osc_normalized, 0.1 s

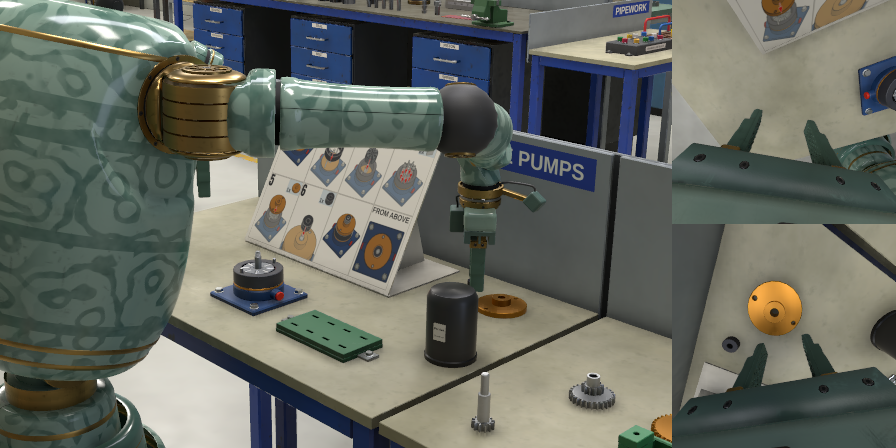R 597 -269 54, 0 0 -100, -75 -67 0, 49. L 428 221 131, 0 0 -100, -55 -84 0, 60. Base. Camera -616 -1279 659, 64 70 -31, 74 -67 0

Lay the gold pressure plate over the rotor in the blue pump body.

[0.040, -0.046, -0.009, -0.001, 0.000, 0.089, 0.10, 0.000, 0.000, 0.000, 0.000, 0.000, 0.000, -0.09, 0.000, 0.000, 0.000]
